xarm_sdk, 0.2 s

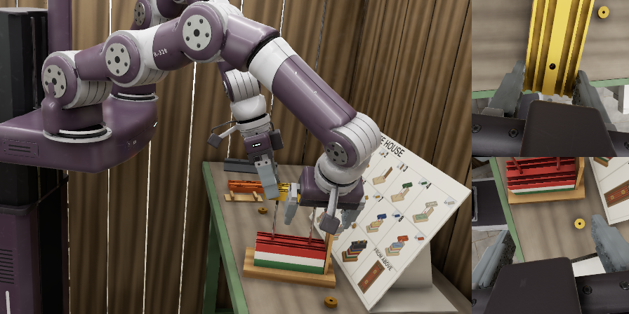R 543 -286 201, -6 58 -81, 99 11 0, 94. L 460 -138 192, 38 -2 -93, -1 -100 1, 57. Base. Camera 440 -1078 555, -6 95 -31, 99 10 9
right.set_servo_cartesian([543.3, -286.2, 201.0, 179.8, -35.6, 96.4])
right.set_gripper_position(850)
left.set_servo_cartesian([460.3, -137.8, 192.0, 179.1, -22.3, 0.0])
left.set_gripper_position(520)
base.move(0.0, 0.0, 0.0)

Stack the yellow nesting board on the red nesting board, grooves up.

right.set_servo_cartesian([542.6, -285.6, 201.7, 179.7, -35.5, 96.5])
left.set_servo_cartesian([456.5, -134.2, 192.4, 179.1, -22.4, 0.0])
left.set_gripper_position(430)
base.move(-0.1, 0.1, 0.0)
